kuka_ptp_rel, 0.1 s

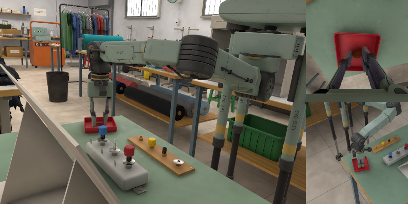R joints 4 106 94 92 74 85 -152, 570 -421 828, 0 0 -100, 83 -55 0, 26. Torso joints 579. Camera 1133 233 1143, -77 -58 -27, -61 79 7

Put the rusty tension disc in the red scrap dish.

PTP_REL {A1 0.02, A2 -0.07, A3 0.09, A4 0.00, A5 0.05, A6 -0.05, A7 -0.01}
GRIP(36.0)
